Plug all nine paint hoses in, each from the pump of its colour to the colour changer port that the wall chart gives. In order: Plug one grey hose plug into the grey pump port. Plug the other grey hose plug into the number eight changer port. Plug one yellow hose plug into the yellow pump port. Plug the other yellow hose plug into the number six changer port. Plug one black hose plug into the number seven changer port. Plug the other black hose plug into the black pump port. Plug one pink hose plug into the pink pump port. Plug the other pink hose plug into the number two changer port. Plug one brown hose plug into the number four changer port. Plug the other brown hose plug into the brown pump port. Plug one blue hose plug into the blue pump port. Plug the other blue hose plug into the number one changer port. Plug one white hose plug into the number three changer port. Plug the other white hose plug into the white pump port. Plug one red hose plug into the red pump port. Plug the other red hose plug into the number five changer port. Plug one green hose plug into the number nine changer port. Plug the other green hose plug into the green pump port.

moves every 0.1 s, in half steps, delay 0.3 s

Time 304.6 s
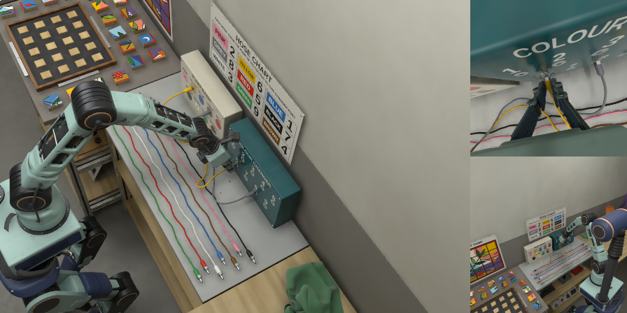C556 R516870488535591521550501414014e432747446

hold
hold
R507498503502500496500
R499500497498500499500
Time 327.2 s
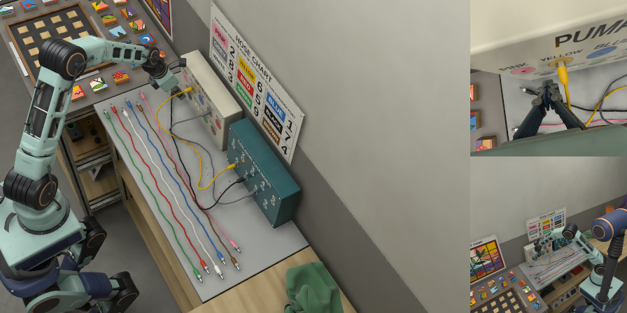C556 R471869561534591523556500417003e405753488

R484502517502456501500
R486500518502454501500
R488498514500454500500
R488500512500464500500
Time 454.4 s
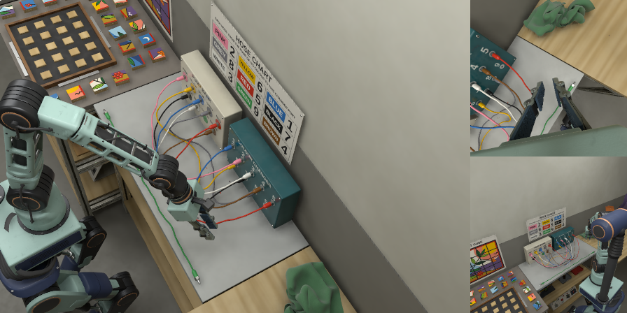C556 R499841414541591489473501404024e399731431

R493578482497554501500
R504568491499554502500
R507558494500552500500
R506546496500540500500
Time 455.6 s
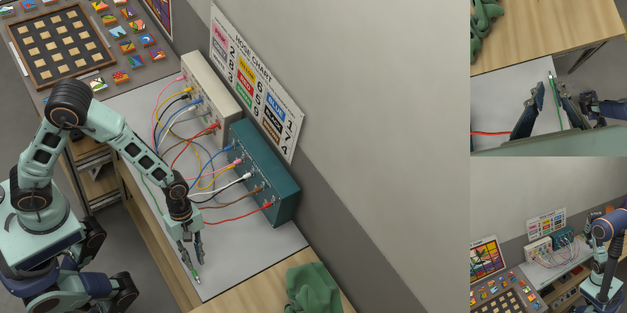C556 R492869403521591464414499449024e420739440

R500520496500502500500
R500540489500504500500
R501552487498504499500
R499546491499506497500
R497538497
R499526497500504500500
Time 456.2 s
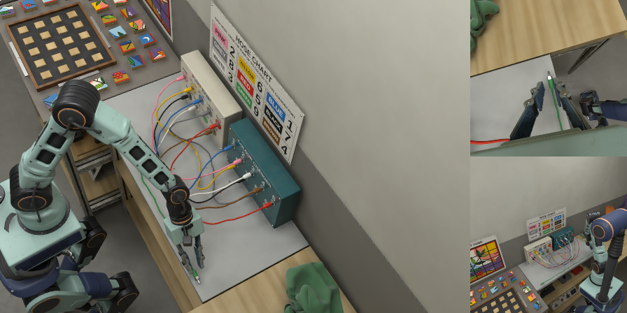C556 R492874402520591463413499451024e424741441

R500514500500502500500
hold
hold
R500502500500500500490
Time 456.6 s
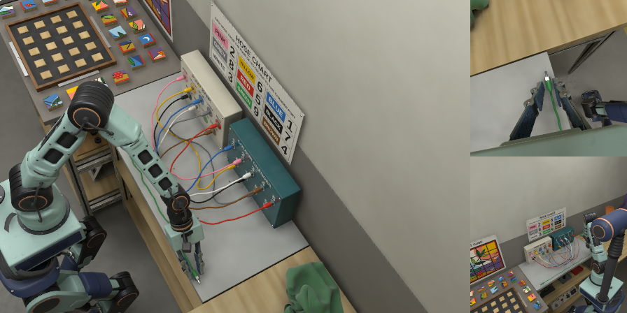C556 R492882401519591462411499454024e431746445

R500502500500500500490
R500502500500500500490
R501502503500500500482
hold
hold
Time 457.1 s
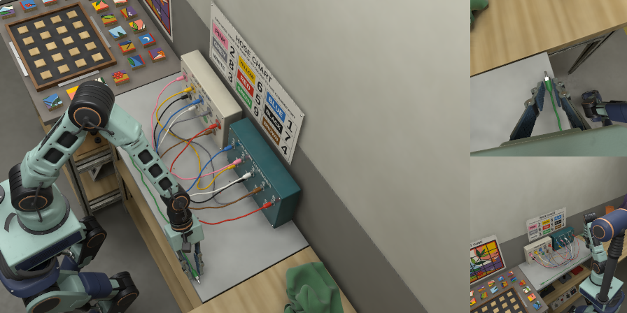C556 R491882401519591462411499454018e431746445

hold
hold
hold
hold
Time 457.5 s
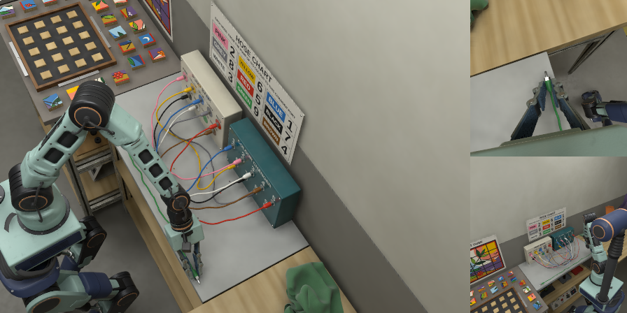C556 R491882401519590462411499454015e431746445

R498478504502494501500
R493450506502486501500
R488422508500474500500
R486404512500462500500
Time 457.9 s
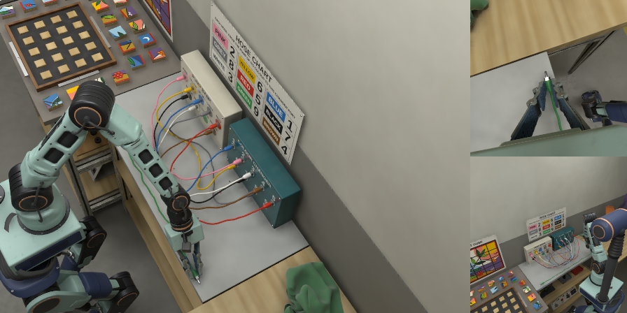C556 R491881401519591462412499453014e431746445

R488394514500456500500
R492388518500454500500
R511394535499454502500
R536410554499454502500
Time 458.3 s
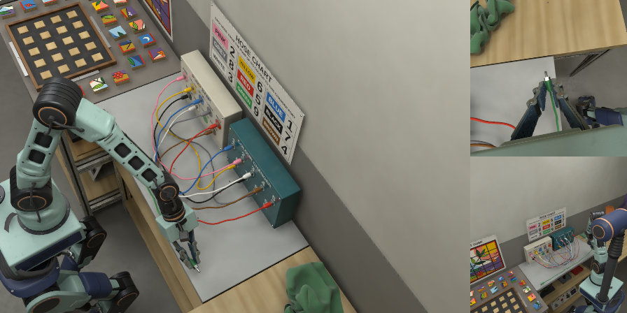C556 R489864403528591468424500435014e415736438

R565442568499452502500
R584472579500452500500
R593492583502452501500
R592498580503452499500
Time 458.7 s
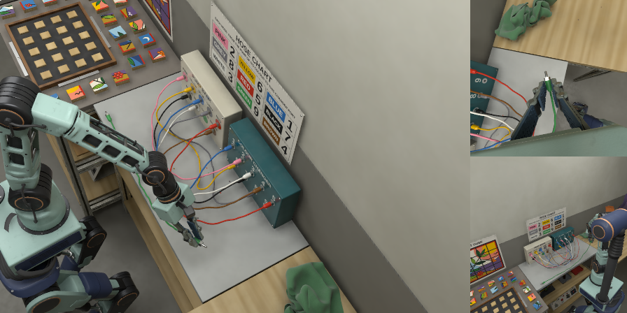C556 R493843412537591479451499413014e395730432

R591504577501452498500
R591512577501452498500
R585536572501454498500e581534482
R570560560502454496500e583540472
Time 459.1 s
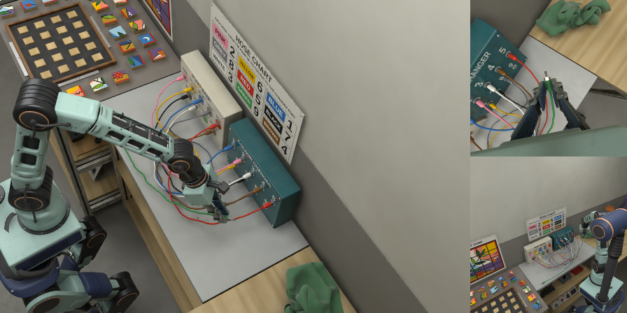C556 R513841429540591493485499401014e406733434

R547580537503454497500
R528588521503454499500
R518580510501456498500
R514568508501460498500
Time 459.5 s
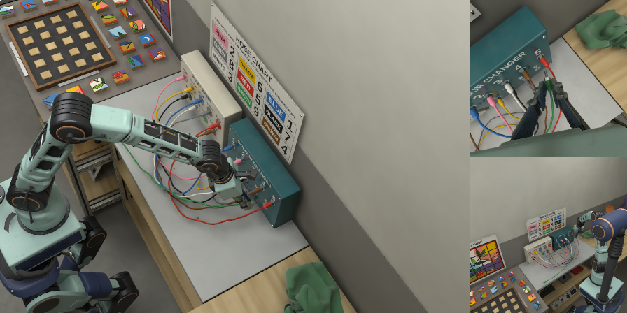C556 R530853444540591509524500403014e428743429

R516550509501474498500
R516536509500488500500
R508520506500496500500
hold
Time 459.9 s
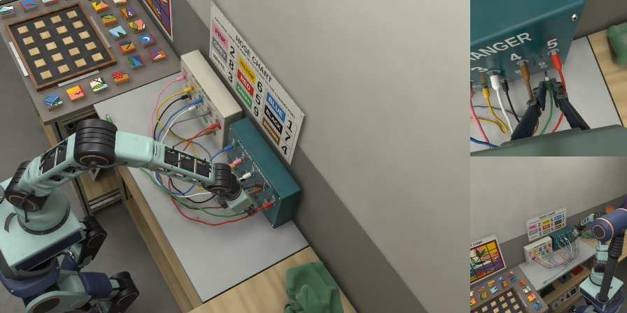C556 R533866446536591520548500413014e436749421

hold
hold
hold
R500500500
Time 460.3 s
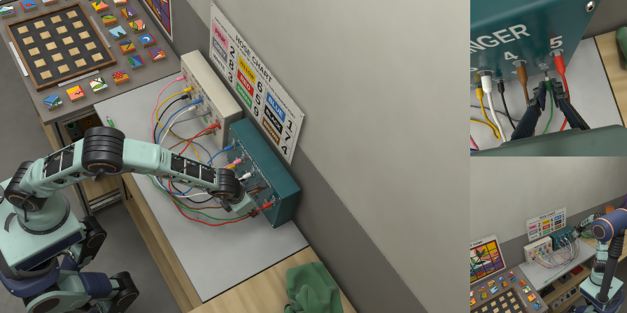C556 R535870447536591521551500414014e440753419

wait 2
R502500501
R506500502502496501500
R509500504
R511500505
R508500506
R508500506
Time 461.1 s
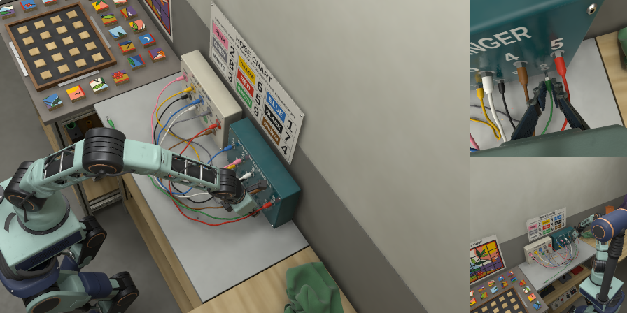C556 R535870448535591522553501415014e441754419

R510500506
R510500506
R512500507
hold
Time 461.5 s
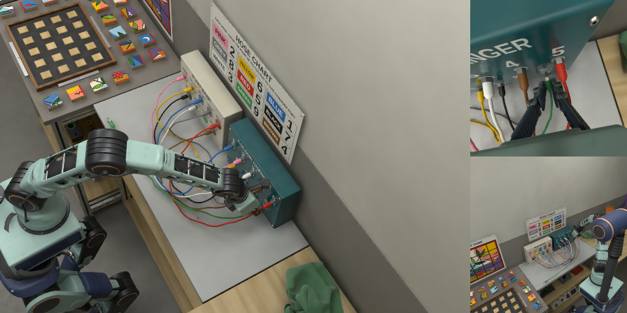C556 R537870449535591522553501415014e442755419

R508500506
hold
hold
R510498506502500496500
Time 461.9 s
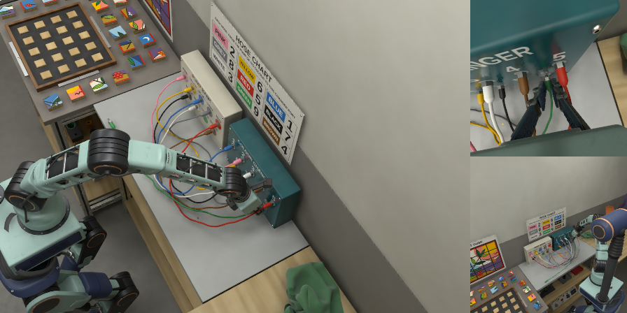C556 R539870449535591522553501415014e443756420

R517498511
R522496516504500495500
R525496517
R525496517
hold
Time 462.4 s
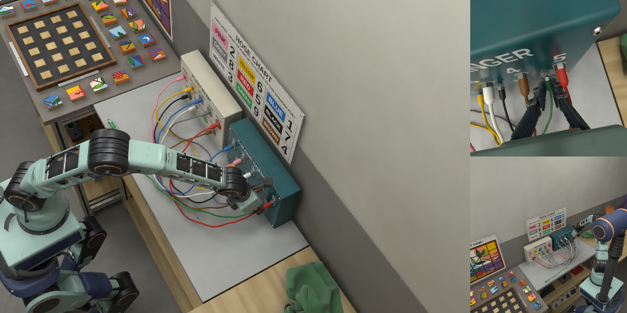C556 R539870450535591522552501415014e444756420

hold
R507498505502498496500
R498498499498498499500
R496498498
hold
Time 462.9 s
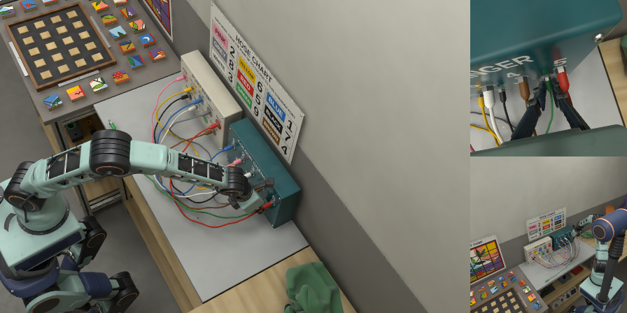C556 R540870450535591523552501415014e444757420

hold
R500500500500500500500
hold
hold
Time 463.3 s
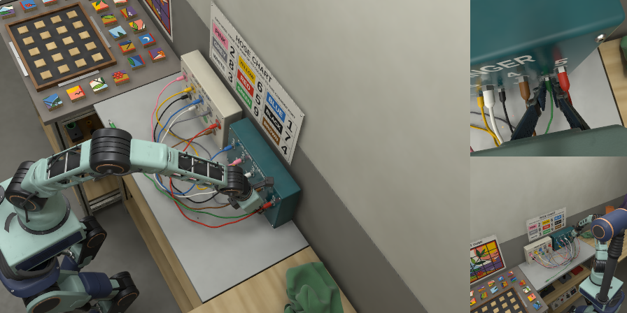C556 R540870450535591522553500415014e444756421

hold
R498500499500500500510
R498500499500500500506
hold
hold
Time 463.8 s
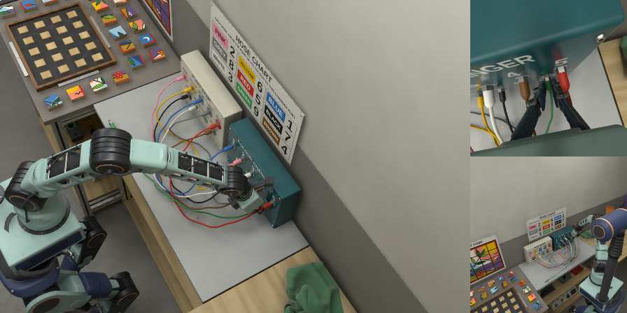C556 R540870450535591522552500415015e444756421

hold
hold
R490478494
R479454487502498501500
R469428481502492501500
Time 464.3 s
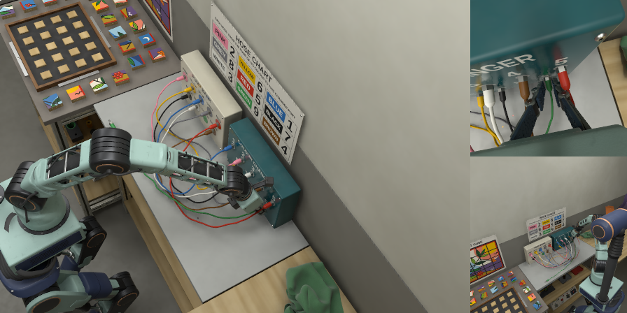C556 R540870450535591522552500415020e444756421

R463416480500486500500
R449410487500480500500
R434412503499474502500
R420432525499472502500
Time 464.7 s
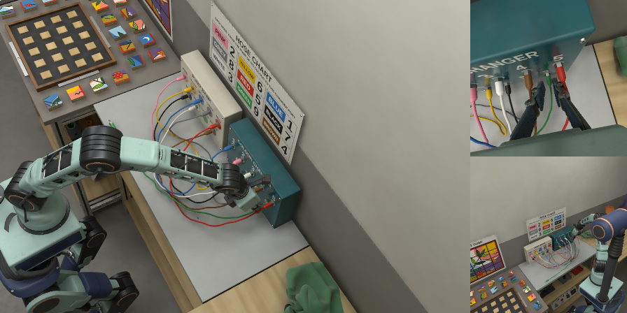C556 R535859447534591524556501417021e435749418

R415458542501472503500
R442480534501482503500e461476521
Re487490531
Re499496532
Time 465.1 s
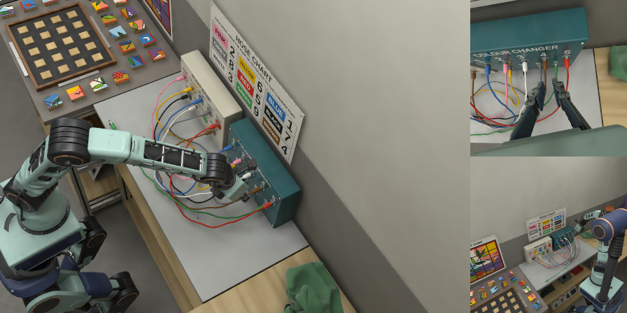C556 R523843448531591528568500427021e423741417

R500500500500498500500e501496533
Re499496532
Re499498532
Re501500533
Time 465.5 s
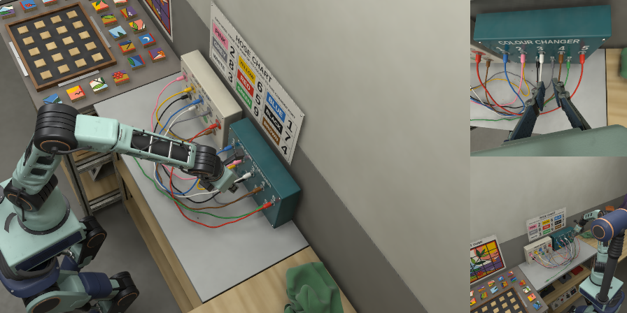C556 R515841452528591531573501432021e418738422

Re502500531
Re502500531
Re502500531
Re504502532
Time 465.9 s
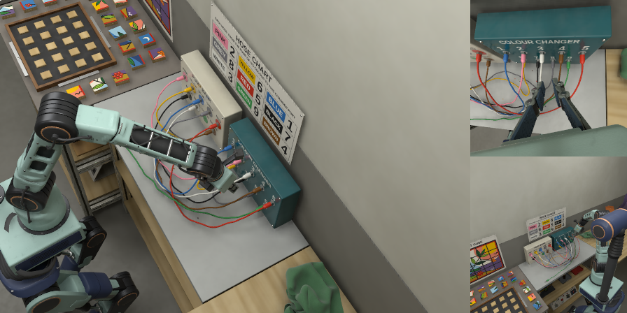C556 R515841452528591531574500433021e417737430

R500502500e503504534
Re503504534
Re503506534
Re502506536
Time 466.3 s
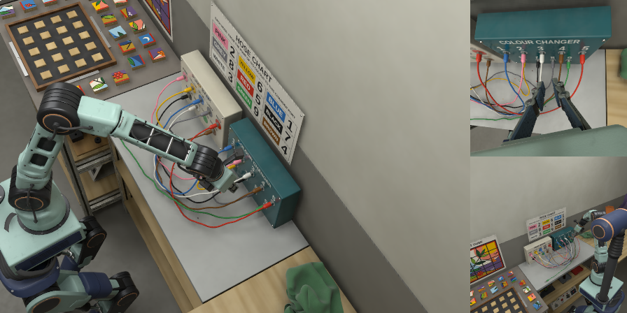C556 R515841452528591531574501433021e418737438

Re503508538
R478500517500494500503e488498528
R442500545500482500500e460484507
R412498565500474500500e441474490
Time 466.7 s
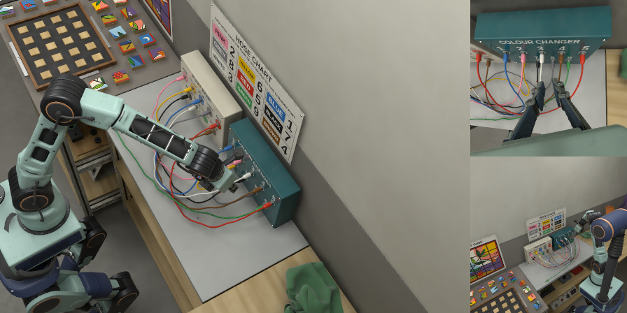C556 R515841452528591531574500433021e418738444

R405500571500472500500
R407500572500470500500
R408500570499470502500
R406500569501472503500
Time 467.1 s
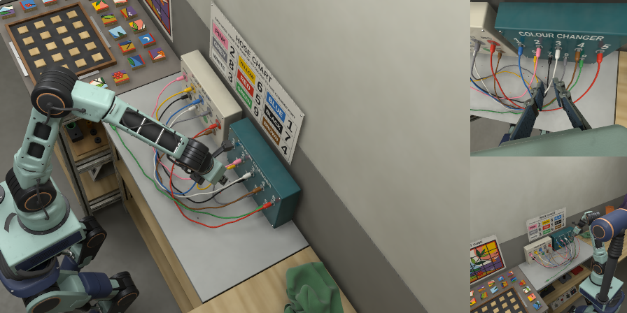C556 R504841461524591534581500441024e411735446

R407500572501472503500
R405498571501470503500
R408498570500470500500
R408500570500470500500
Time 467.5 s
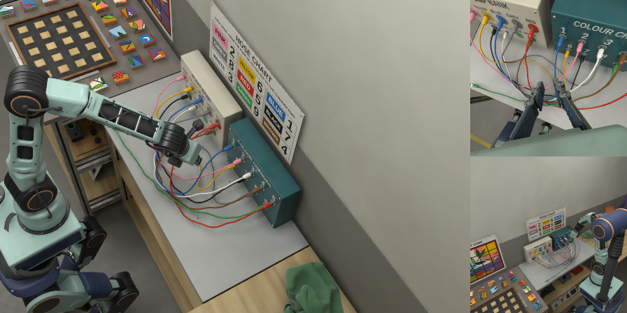C556 R484841476517591539592500460024e398731441

R405500571501470503500
R405500571501472503500
R405500571502472501500
R405500571502470501500
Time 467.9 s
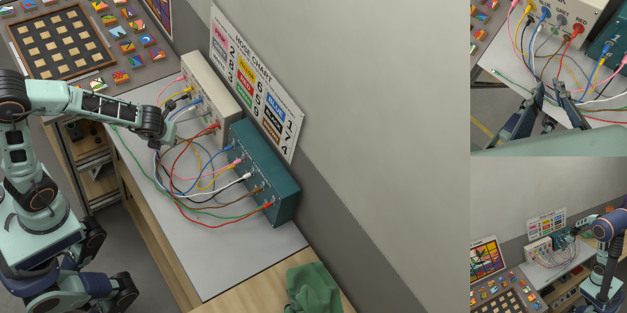C556 R464841491508591541598500481024e389730436

R408498570501470503500
R407500572501470503500
R407504572502472501500
R413520568500472500500
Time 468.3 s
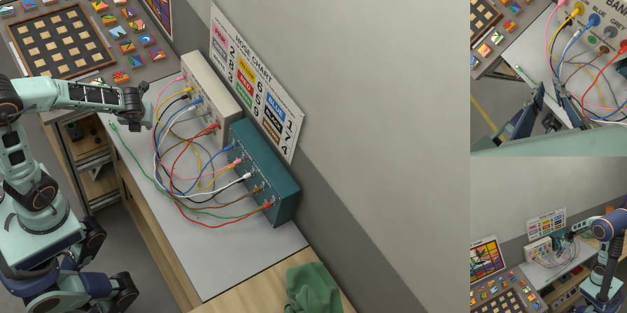C556 R441841508498591542600500505024e384729433

R426546562500472500500
R446568551501470503500
R468580534501470503500
R486580522502472501500
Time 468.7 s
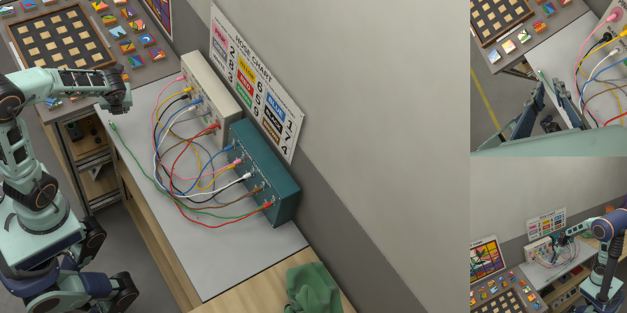C556 R423842521490591540597500524024e384729437

R496572514503472499500
R503558508503478499500e532522557
R502544505502484501500
R499528502
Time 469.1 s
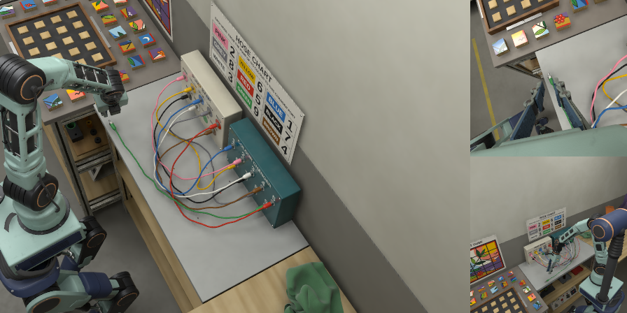C556 R415860530480591537588501547024e395734456

R500512500500498500500
hold
hold
hold
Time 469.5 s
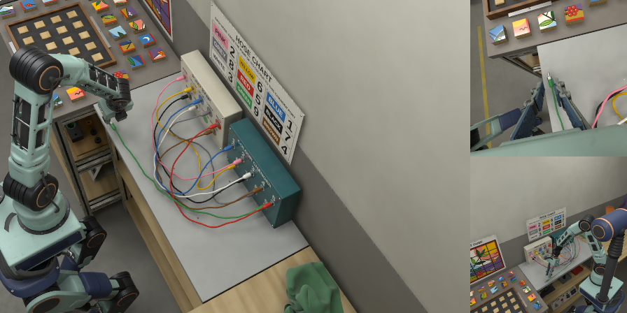C556 R415868531476590535583501556024e399736463

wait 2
R500520506
R498542510
R498552510
R497548507
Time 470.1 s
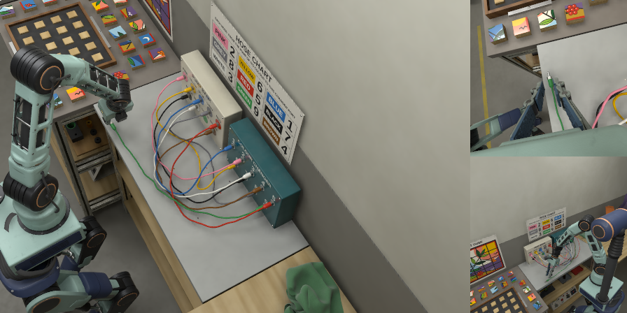C556 R415870532476590535583500556024e400737464

R498538504
R501526503
R500512500
hold
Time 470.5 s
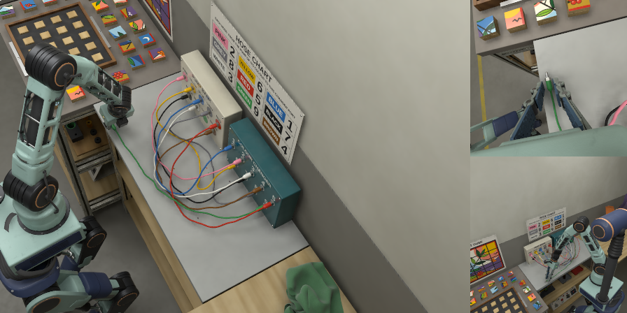C556 R414880533476591535583501556024e405742471

hold
R500504500498500499490
R500504500498500499490
R500504500500500500490
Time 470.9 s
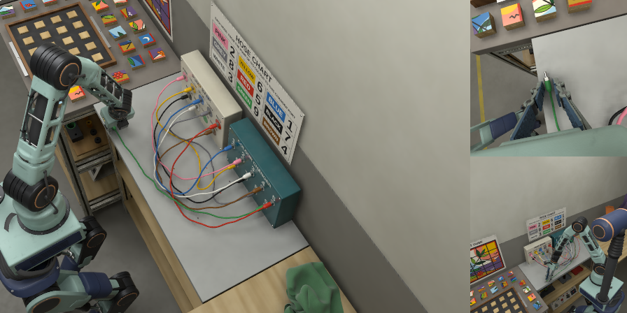C556 R414881533476590535583500556024e406742472

R498502499500500500484
hold
hold
hold
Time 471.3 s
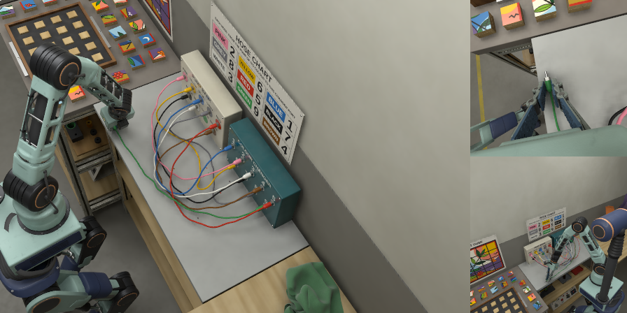C556 R414882533476591535583500556015e406742472

hold
Re494502504
Re487502510
Re484502513
R500500500
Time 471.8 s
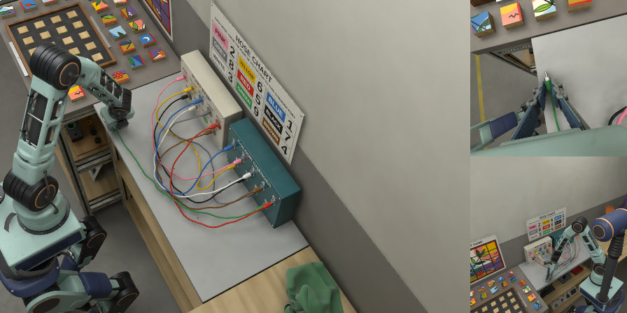C556 R414882533476591535583500556014e406742472

R500482494500506500500
R503456488500512500500
R506430481500522500500
R507416477500534500500
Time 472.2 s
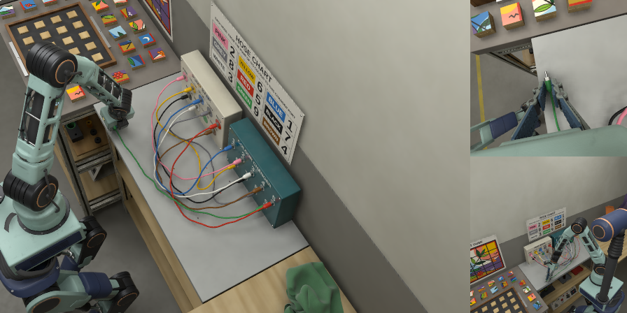C556 R414882533476591535583500556014e404742473

R511402474500540500500
R515396474500542500500
R530396476499542502500
R549406482499542502500
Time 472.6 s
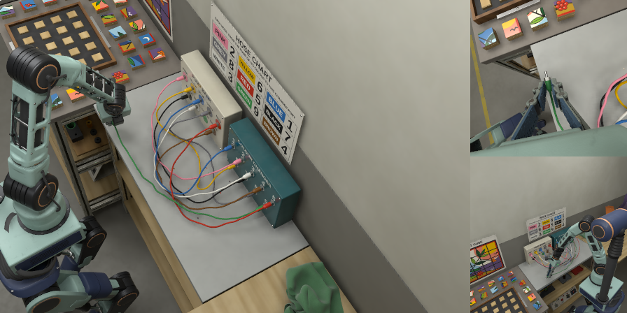C556 R415868530483591539591500541014e395735460

R577432491497542501500
R600456501498542499500
R612480508500542500500
R615494511500544500500
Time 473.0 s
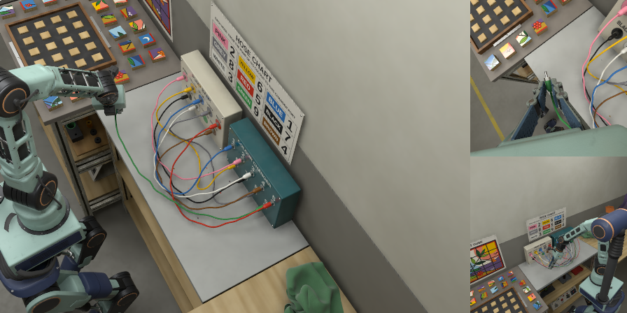C556 R422847525495590542599500511014e385730438

R614500513501544498500
R614502513501542498500
R614506513501542498500
R611518514499542497500
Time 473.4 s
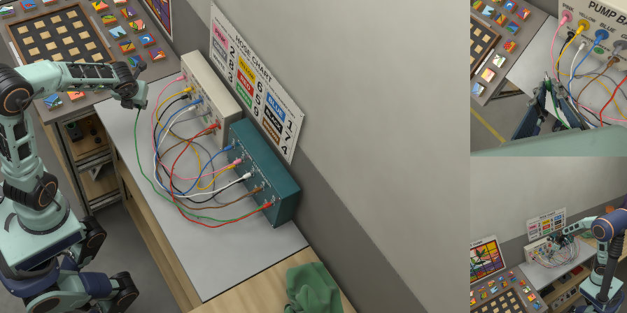C556 R444841526507591541598501479014e388730443

R596542514499542497500e532528579
R577568513501542498500e528534583
R547580511502542496500
R525582508501542498500
